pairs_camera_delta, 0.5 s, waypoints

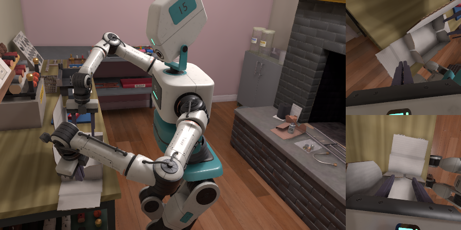R -403 89 1281, -8 90 42, 97 -3 24, 63. L -326 215 989, -11 61 78, 21 -76 62, 3. Base. Camera 1559, 7 -90 -43

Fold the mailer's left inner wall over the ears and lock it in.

R: position x=+1 y=+10 z=+7 rotation rx=+0.5 ry=+0.3 rz=-0.6 grip=+1 | L: position x=+8 y=+112 z=-31 rotation rx=+6.1 ry=-14.9 rz=-14.4 grip=-3 | base forward=+0 left=+0 turn_left=+0.0
